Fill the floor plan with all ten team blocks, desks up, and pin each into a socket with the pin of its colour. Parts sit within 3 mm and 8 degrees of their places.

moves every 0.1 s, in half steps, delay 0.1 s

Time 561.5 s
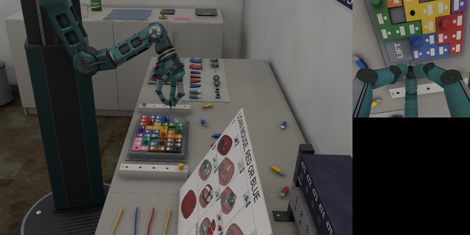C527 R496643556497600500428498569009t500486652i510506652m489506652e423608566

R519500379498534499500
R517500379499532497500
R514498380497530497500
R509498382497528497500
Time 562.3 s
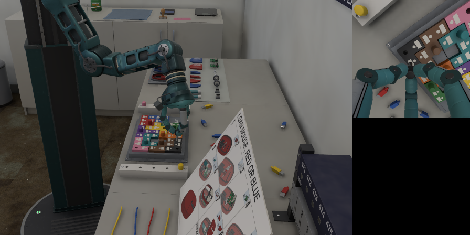C527 R502644508500600500462500593009t500486652i510506652m489506652e436601549

R500518487
R499512497
R499506502
hold
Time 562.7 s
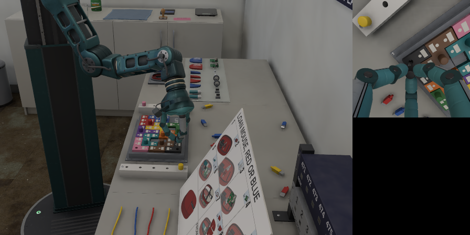C527 R502647505500600500464500593009t500486652i510506652m489506652e436601547

Rm514491492
R500500500m514491492
Rm514491492
R500502500t500511494m514491491
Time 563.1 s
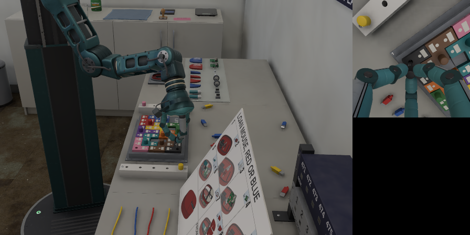C527 R502648505500600500463500593009t500486652i510506652m489506652e435601548

R499504502498500499500m514491491
R499508502m514491491
R500510500i487491492m513491492
R500512500i487491492m513491492
